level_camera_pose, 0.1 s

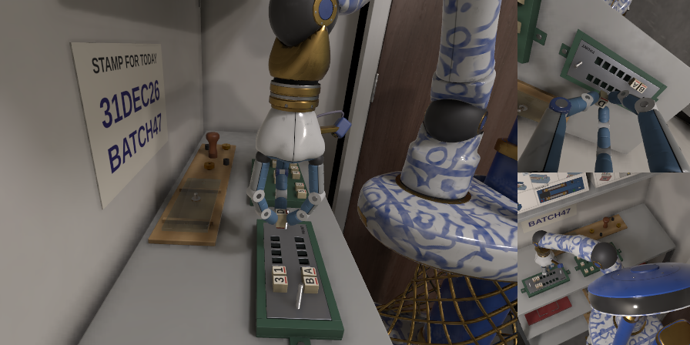R 45 214 352, 0 100 0, 1 0 -100, 17, tips 0 -17 147, 14 8 147, -14 8 147. Base. Camera 307, 2 40 91, 100 -5 0
R511554338500600500501500400017t500500500i500500500m500500500 B500500500

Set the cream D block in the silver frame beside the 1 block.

R511559329499600500501500400002t500504498i495497498m505497498
